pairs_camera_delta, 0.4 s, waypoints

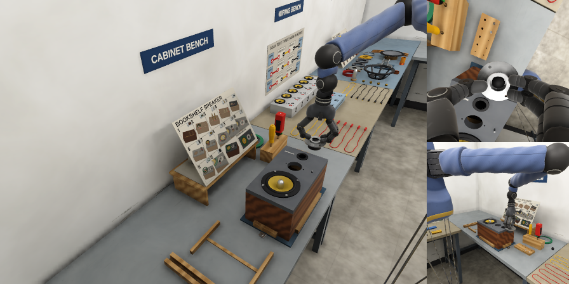R 447 -11 1175, 5 83 56, 94 15 -30, 37, tips 0 -31 160, 15 28 160, -15 28 161. Base. Camera 890, -6 -83 -56

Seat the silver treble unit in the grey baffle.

position x=-97 y=+3 z=-95 rotation rx=-1.7 ry=-23.8 rz=-16.0 grip=-15 thumb thumb_x=+0 thumb_y=+16 thumb_z=-8 index index_x=+0 index_y=-13 index_z=-5 middle middle_x=+0 middle_y=-12 middle_z=-5 | base forward=+0 left=+0 turn_left=+0.0
